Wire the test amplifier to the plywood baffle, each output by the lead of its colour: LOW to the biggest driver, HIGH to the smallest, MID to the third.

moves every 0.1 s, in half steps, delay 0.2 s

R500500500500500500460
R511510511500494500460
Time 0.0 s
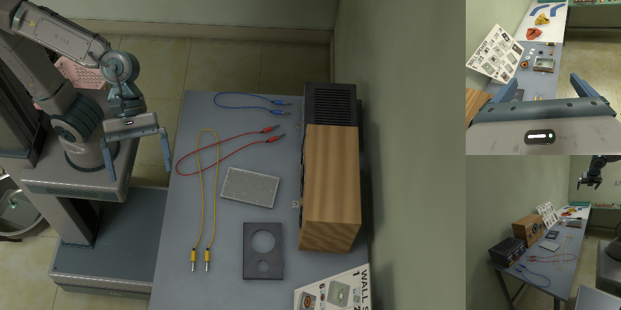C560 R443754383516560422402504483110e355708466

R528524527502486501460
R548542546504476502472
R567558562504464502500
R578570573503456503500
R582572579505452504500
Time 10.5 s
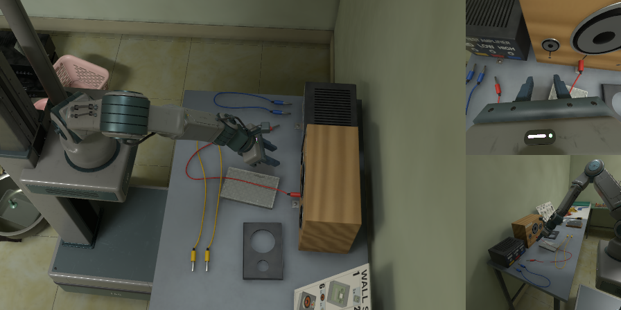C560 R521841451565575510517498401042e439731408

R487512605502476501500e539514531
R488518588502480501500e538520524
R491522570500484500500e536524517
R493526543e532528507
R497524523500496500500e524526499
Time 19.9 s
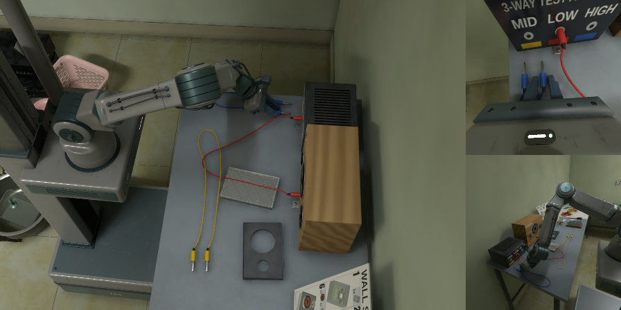C560 R526863499566574490485500401013e472756445

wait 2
R500474500
R498446495500498500500
R493418475e458432470
R488410450500496500500e444422451
R482426419e436424435
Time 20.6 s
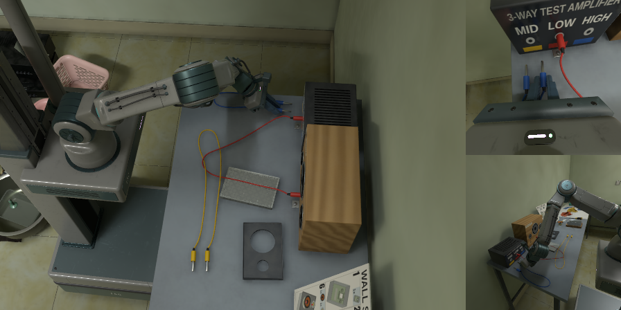C560 R526856498566574490485500401013e468748442

R475452397500496500500e435436428
R472480385e441454424
R472496378500496500500
R472508378
R477514378500498500500
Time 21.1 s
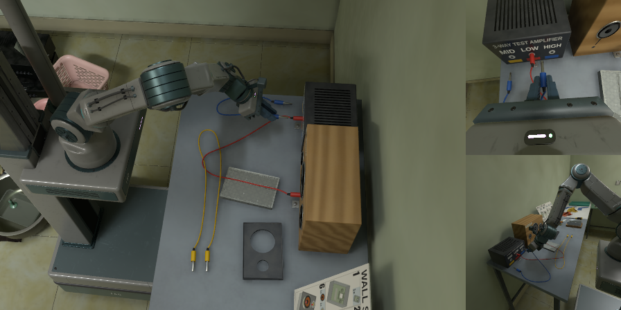C560 R520842475567574492488500401013e452734424

R487520389500498500500e462506424
R502526401500496500500
R516536429
R529538456
R532532481
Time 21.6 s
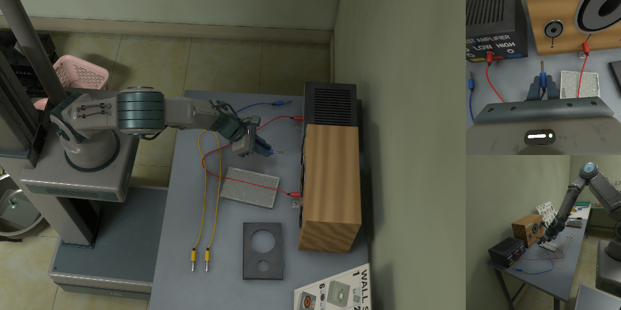C560 R518847447567574494491500400013e444736406

R525524491
R513512499
hold
hold
hold
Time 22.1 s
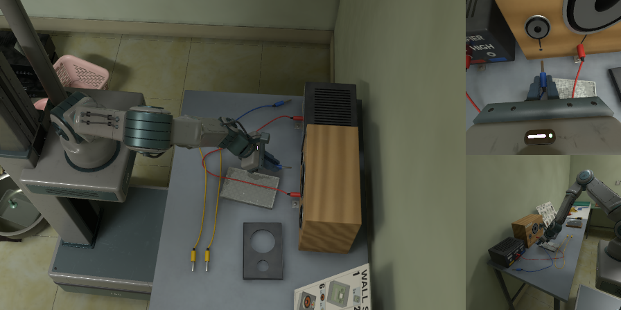C560 R524853443567574494491500400013e448741404

hold
R513498499
R527498498
R534498497
R529498497
R525498497
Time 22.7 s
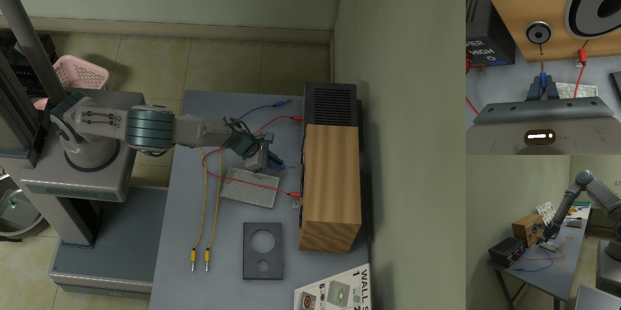C560 R528853442567574494491500400013e449742406

R522500498
R522500498
R520498498499500497500
R518498499
R520498498
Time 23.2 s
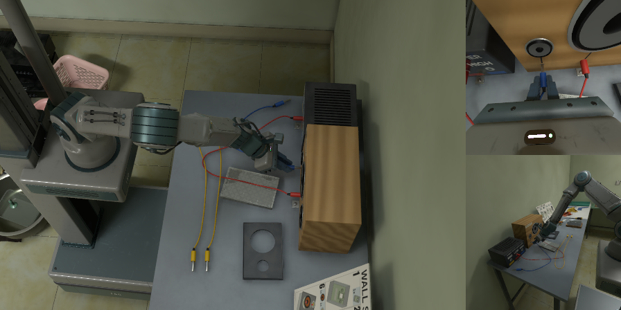C560 R534853442567574494491500400013e451743407

R522498498
R520498498
R523498497
R528498496
R534498497
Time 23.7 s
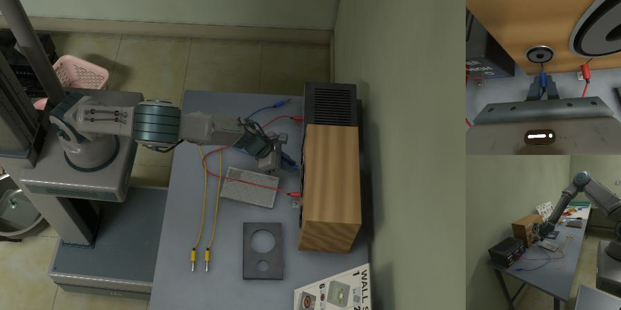C560 R536853442566575494491500400013e452743409

R534496497500500494500
R529496497
hold
R523496497498500495500
hold
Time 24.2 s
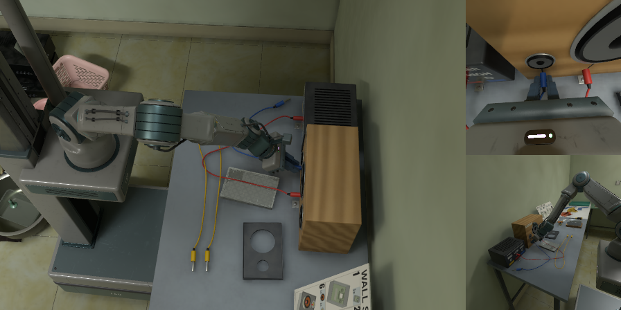C560 R538853442566575495491501400013e453743410

hold
R509498499
R497500501499500497500
R495500502
hold
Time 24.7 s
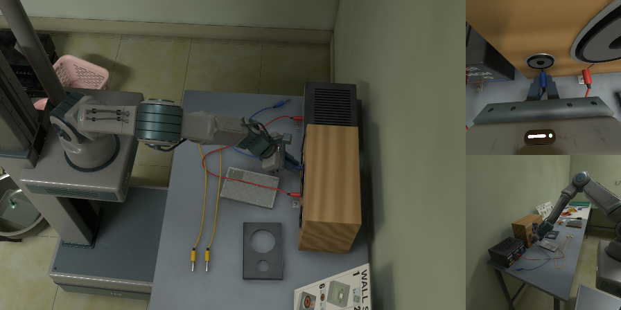C560 R538853442567574494491500400013e453743409

hold
R497498503500500500529
hold
R497496501
R498494499
R487482501
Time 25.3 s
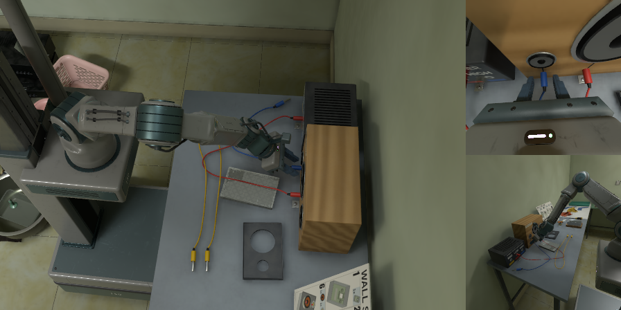C560 R538853442567574494491500400042e453743409

R474468506500498500500e472470499
R458452528500488500500e461456506
R452446558500478500500e459448516
R463458591500470500500
R480476611500466500500
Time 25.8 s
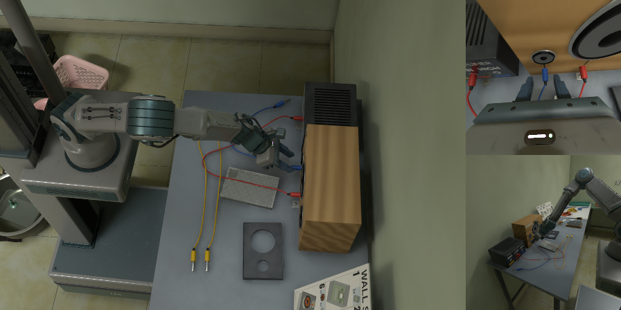C560 R531845446567574498497500400042e446734411

R495494621500464500500
R501498624500464500500
R503502624500464500500
R504504621500464500500
R502508616500466500500
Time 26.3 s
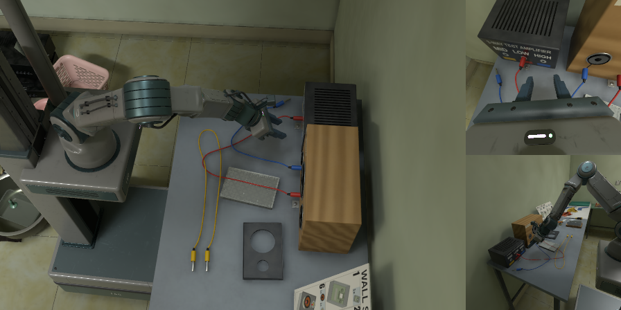C560 R527841475565574517527499404042e450733421

R502510607500470500500
R501516591500474500500
R501522572502478501500
R500526543502486501500
R499524523
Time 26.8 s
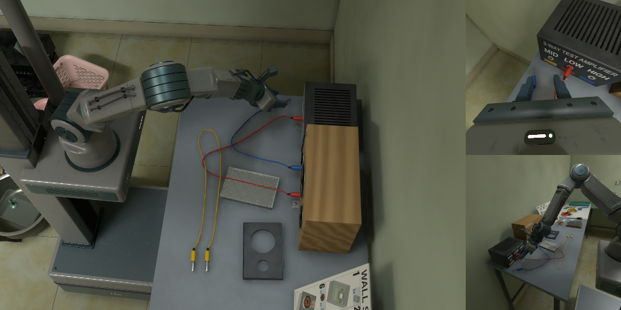C560 R528844502558574534551499414042e459738432

R498514510
hold
R501500498
R501500498
hold
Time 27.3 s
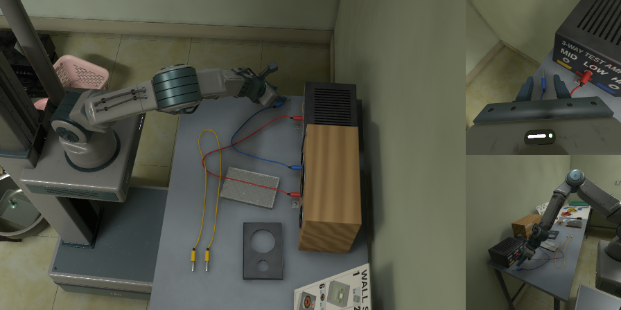C560 R528848506556574537555500416042e461742432

hold
R501516503500502500488
R502536505
R502548505498504499500
R501548503498504499500
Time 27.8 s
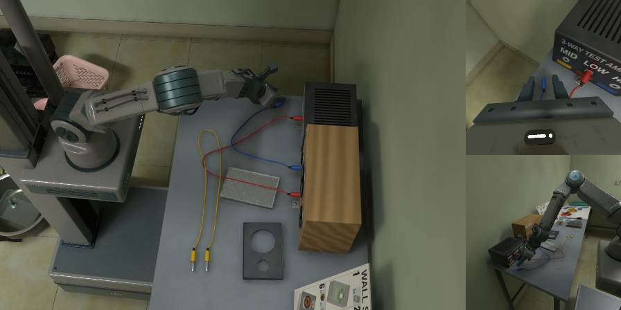C560 R528853507557574536554500416030e464745432

R499542502
R500536500500502500500
R500526500
R500518500
R500508500
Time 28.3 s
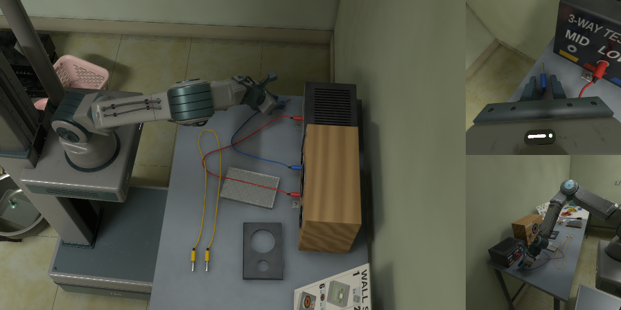C560 R528862507558574534552499415030e469755431

hold
hold
R500500500500500500470
hold
hold
hold
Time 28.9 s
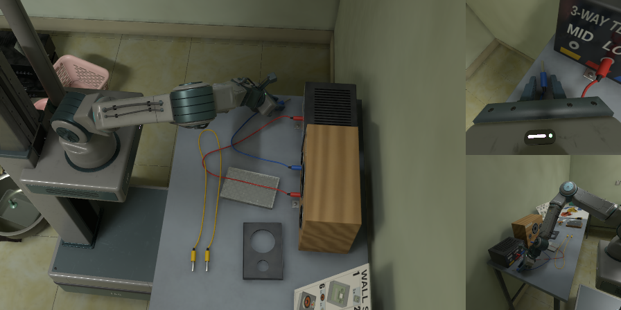C560 R528862507558574534552499415012e470756431

hold
hold
R501474498500506500500e489480500
R499446493500514500500
R491422470500530500500
R481416442502544501500
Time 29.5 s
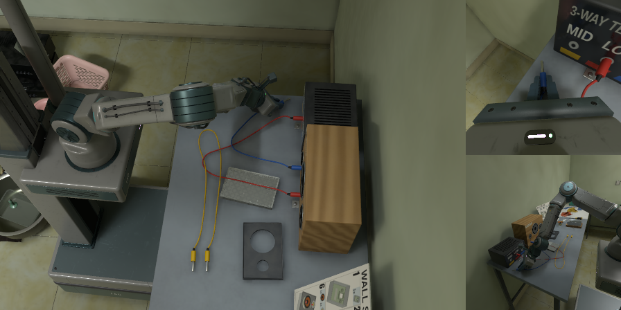C560 R528857507559574532548499412012e467752431

R468438409502550501500
R459470390500550500500
R465500386500548500500
R481516395500546500500e491500468
R507530421500536500500
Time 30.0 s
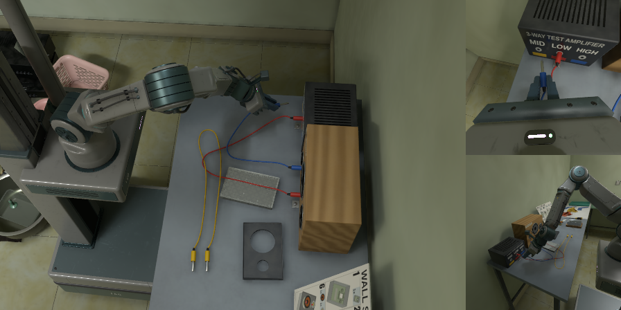C560 R520845485567574507510500400012e456736428

R525536450500524500500
R531532478500512500500
R525522491
R514512497
hold
